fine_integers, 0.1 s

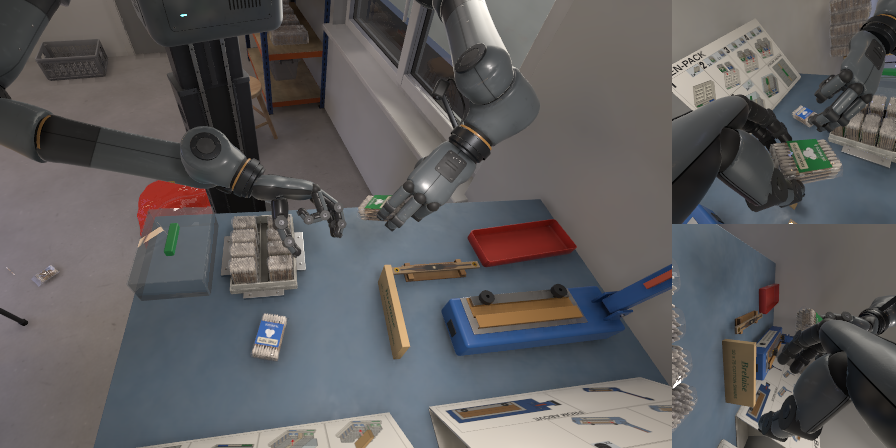R 589 -45 155, 81 3 -58, 6 99 13, 60, tips 17 8 124, 27 85 125, 6 85 125, -13 40 66. L 627 92 205, -28 -20 -94, -44 90 -6, 43, tips 16 -18 124, 26 -78 125, 6 -78 125, -14 -42 57. Camera 869 -224 617, -49 39 -78, 53 84 8
58943,-4467,15506,1383,21875,1117,6044,1706,824,12355,2704,8495,12462,560,8542,12499,-1312,4035,6638,62723,9198,20476,6218,-27441,1881,4322,1647,-1836,12364,2637,-7803,12492,560,-7812,12452,-1351,-4233,5668

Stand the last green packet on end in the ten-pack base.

59529,-6631,14392,3044,22516,374,6001,1699,854,12355,2741,8535,12461,560,8526,12496,-1331,4017,6610,57955,7970,21414,5078,-28835,1974,2847,1763,-3281,12143,2543,-6960,12390,560,-6970,12265,-1329,-4155,5721
